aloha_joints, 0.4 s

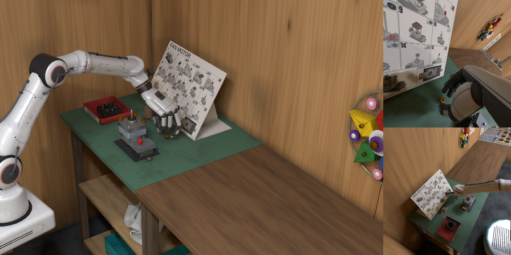R joints -8 36 77 -63 75 74, 757 -38 37, 1 -1 -100, 35 -94 2, 29, tips 21 42 177, 34 92 178, 9 92 178, -14 57 94, -30 56 84. Torso joints 366. Camera -601 -1577 1217, 61 62 -49, 72 -69 2
[-0.132, 0.624, 1.348, -1.099, 1.316, 1.296, 0.21, 0.021, 0.042, 0.177, 0.034, 0.092, 0.178, 0.009, 0.092, 0.178, -0.014, 0.057, 0.094, -0.030, 0.056, 0.084, 0.366]

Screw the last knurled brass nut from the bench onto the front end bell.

[-0.143, 0.645, 1.364, -1.128, 1.300, 1.348, 0.12, 0.021, 0.048, 0.177, 0.034, 0.086, 0.178, 0.009, 0.083, 0.178, -0.014, 0.057, 0.093, -0.030, 0.056, 0.084, 0.366]
